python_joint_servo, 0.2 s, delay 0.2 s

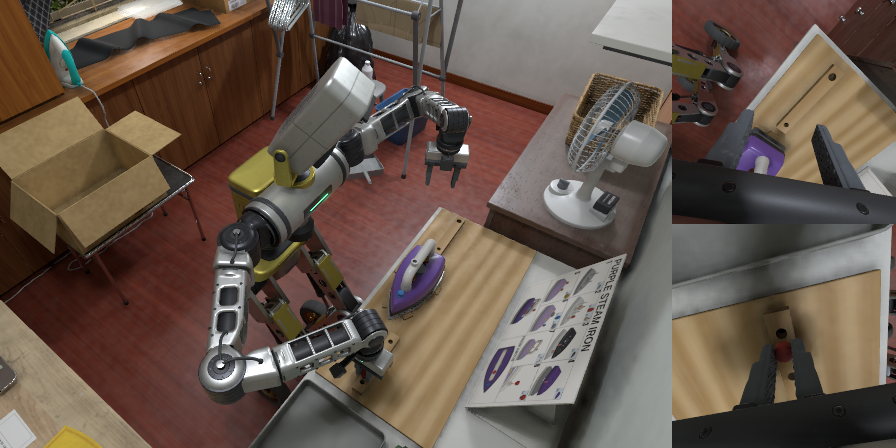R joints 86 56 -88 115 -93 90 -30, 399 -223 60, 0 0 -100, -100 3 0, 17. L joints 105 79 -75 125 110 -112 -15, 307 320 212, 0 0 -100, 90 43 0, 60. Torso joints 329. Base. Camera 602 -630 1065, -39 56 -74, 82 57 0
right.servo_j([1.502, 0.981, -1.537, 2.005, -1.618, 1.564, -0.521])
right.gripper.move(0.017)
left.servo_j([1.827, 1.381, -1.315, 2.175, 1.918, -1.951, -0.254])
left.gripper.move(0.060)
torso.move(0.329)
base.move(0.000, 0.000, 0.000)

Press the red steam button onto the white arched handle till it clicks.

right.servo_j([1.629, 0.726, -1.496, 1.991, -1.489, 1.656, -0.284])
right.gripper.move(0.008)
